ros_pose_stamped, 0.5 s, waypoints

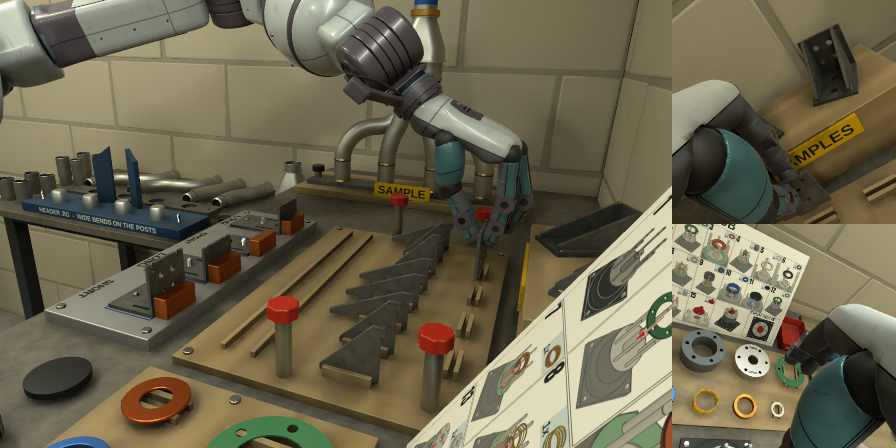R 774 -60 322, 0 0 -100, 100 -1 0, 119, tips 21 -14 152, 30 130 154, 6 130 155. L 904 557 96, 14 7 -99, -91 -38 -16, 0, tips 21 -48 153, 30 -66 154, 6 -68 154. Base. Camera 1164 31 295, -66 68 -33, 71 70 2
right_pose: {position: {x: 0.7737, y: -0.0601, z: 0.3222}, orientation: {x: -0.711, y: -0.703, z: -0.001, w: 0.001}}
right_gripper: {position: 0.1190}
right_thumb: {thumb_x: 0.0213, thumb_y: -0.0136, thumb_z: 0.1519}
right_index: {index_x: 0.0299, index_y: 0.1296, index_z: 0.1536}
right_middle: {middle_x: 0.0057, middle_y: 0.1303, middle_z: 0.1545}
left_pose: {position: {x: 0.9038, y: 0.5572, z: 0.0959}, orientation: {x: -0.828, y: 0.555, z: -0.041, w: 0.068}}
left_gripper: {position: 0.0000}
left_thumb: {thumb_x: 0.0210, thumb_y: -0.0477, thumb_z: 0.1527}
left_index: {index_x: 0.0296, index_y: -0.0656, index_z: 0.1544}
left_middle: {middle_x: 0.0056, middle_y: -0.0676, middle_z: 0.1540}
base: {forward: 0.0000, left: 0.0000, turn_left: 0.000}

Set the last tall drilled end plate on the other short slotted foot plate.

right_pose: {position: {x: 0.7740, y: -0.0599, z: 0.3218}, orientation: {x: -0.711, y: -0.703, z: 0.000, w: 0.001}}
left_pose: {position: {x: 0.8900, y: 0.5521, z: 0.1158}, orientation: {x: -0.828, y: 0.555, z: -0.040, w: 0.067}}
left_gripper: {position: 0.0006}
left_thumb: {thumb_x: 0.0243, thumb_y: -0.0713, thumb_z: 0.1434}
left_index: {index_x: 0.0287, index_y: -0.0507, index_z: 0.1484}
left_middle: {middle_x: 0.0065, middle_y: -0.0616, middle_z: 0.1517}
base: {forward: 0.0001, left: 0.0000, turn_left: 0.000}
